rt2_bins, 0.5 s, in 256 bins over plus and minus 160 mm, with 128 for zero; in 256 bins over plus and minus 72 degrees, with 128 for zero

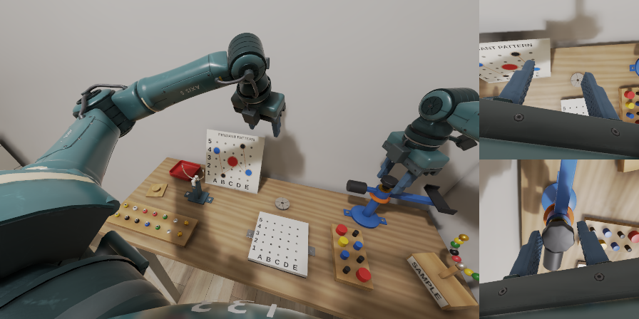R 603 -96 161, 0 1 -100, -79 -62 -1, 46. L 508 233 263, 49 1 -87, 0 -100 -1, 62. Base. Head 33 39. Camera 101 47 513, 65 42 -63, 55 -84 0

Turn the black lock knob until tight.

0 128 128 129 127 128 113 186 128 128 128 128 128 128 112 128 128 128 128 128
